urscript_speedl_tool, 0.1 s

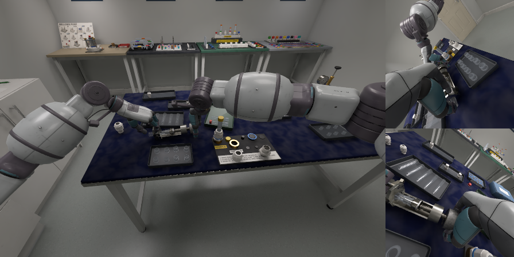R 14 474 538, 1 98 -18, 1 18 98, 16, tips 23 34 151, 23 86 153, 8 55 79. L -196 444 514, 11 95 28, -99 13 -3, 16, tips 21 -32 153, 23 -82 154, 9 -55 93. Base. Head -1 40. Camera 505, 0 64 76, 100 0 0

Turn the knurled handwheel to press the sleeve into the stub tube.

speedl(in_tool([-0.004, -0.008, 0.000, -1.25, -0.01, -0.02]), a=5) # right
rq_move(209) # right
set_thumb([-0.004, -0.054, 0.007]) # right
set_index([-0.006, 0.040, 0.003]) # right
set_middle([0.000, -0.005, 0.041]) # right
speedl(in_tool([0.000, 0.000, 0.000, 0.00, 0.00, 0.00]), a=5) # left
rq_move(225) # left
set_thumb([0.000, 0.000, 0.000]) # left
set_index([-0.001, -0.013, 0.013]) # left
set_middle([0.000, 0.000, 0.000]) # left
set_base([0.000, 0.000, 0.00])
set_head([0.00, 0.00])
